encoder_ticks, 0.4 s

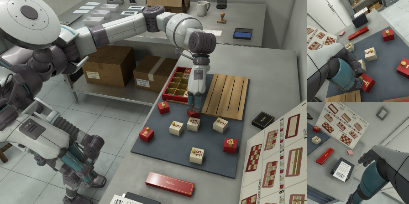R joints 143 81 -67 120 -91 94 -142, 590 -416 283, -1 0 -100, 100 0 -1, 119, tips 21 -14 152, 30 130 154, 6 130 155. L joints 132 46 -88 94 113 -65 -32, 777 110 77, -1 1 -100, -21 98 1, 14, tips 21 -41 153, 34 -75 155, 9 -75 154. Torso joints 268. Base. Camera 957 -644 765, -33 69 -65, 93 36 -9
3677,2971,1287,3409,1013,3123,432,119,21,-14,152,30,130,154,6,130,155,3552,2571,1051,3121,3334,1311,1682,14,21,-41,153,34,-75,155,9,-75,154,268,0,0,2048

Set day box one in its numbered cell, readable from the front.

3677,2971,1287,3409,1013,3123,431,119,21,-14,152,30,130,154,6,130,155,3541,2573,1045,3125,3326,1326,1678,14,21,-40,153,34,-76,155,9,-75,154,268,0,0,2048
